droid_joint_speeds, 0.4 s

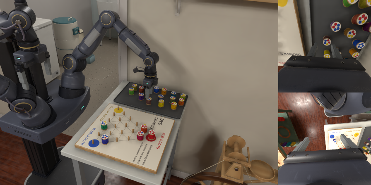R joints -40 -21 -5 101 -20 111 29, 220 -240 371, 0 0 -100, 0 100 0, 110. L joints -2 36 -6 87 -20 57 7, 522 249 80, 1 0 -100, 3 100 0, 46. Torso joints 521. Base. Camera 813 -786 791, -27 79 -55, 94 35 4

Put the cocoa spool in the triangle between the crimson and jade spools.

[0.00, 0.00, 0.00, 0.00, 0.00, 0.00, 0.00, 0.00, 0.06, 0.05, -0.01, 0.02, 0.00, -0.08, -0.05, 0.58, 0.000, 0.000, 0.000, 0.000]
